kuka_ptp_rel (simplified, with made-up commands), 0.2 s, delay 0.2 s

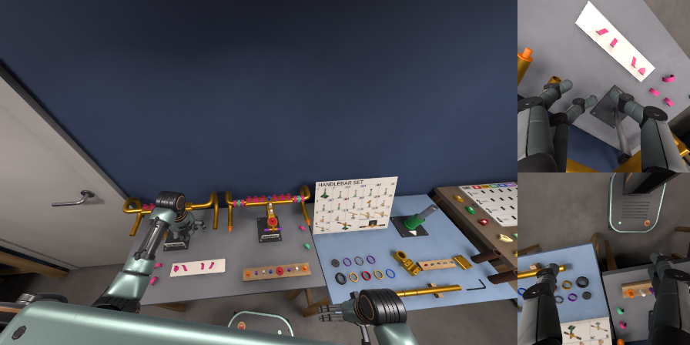R joints -40 14 128 12 -88 -85, 203 -270 944, -2 2 -100, -6 100 2, 126, tips 0 -75 146, 12 74 147, -12 74 147. L joints 1 19 97 21 -103 -39, 405 335 962, -8 -2 -100, -74 67 4, 35, tips 0 18 145, 12 -52 147, -12 -17 147. Torso joints 932. Base. Head 6 47. Camera 130 9 1693, 68 7 -73, 11 -99 0

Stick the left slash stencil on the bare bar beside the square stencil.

L: PTP_REL {A1 -3.75, A2 -5.71, A3 -1.02, A4 -5.98, A5 5.48, A6 -0.64}
L: GRIP(34.8)
